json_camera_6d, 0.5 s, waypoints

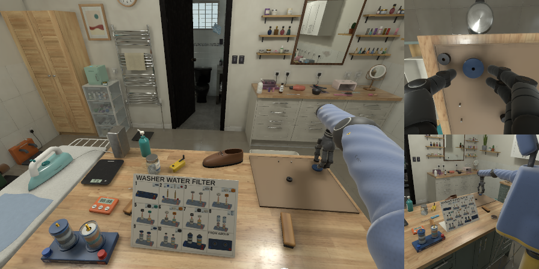R 711 161 1113, 0 86 51, -17 51 -85, 66, tips 0 -45 177, 15 44 178, -15 44 178. Base. Camera 780, 0 -86 -51
{"arm": {"position": [0.711, 0.161, 1.113], "rotation": [0.986, 0.083, -0.144, -0.166, 0.508, -0.845], "gripper": 0.066, "thumb": [0.000, -0.045, 0.177], "index": [0.015, 0.044, 0.178], "middle": [-0.015, 0.044, 0.178]}, "base": [0.000, 0.000, 0.000]}

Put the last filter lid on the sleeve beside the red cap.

{"arm": {"position": [0.711, 0.193, 1.131], "rotation": [0.986, 0.085, -0.145, -0.168, 0.507, -0.845], "gripper": 0.067, "thumb": [0.000, -0.045, 0.177], "index": [0.015, 0.044, 0.178], "middle": [-0.015, 0.045, 0.178]}, "base": [0.000, 0.000, 0.000]}
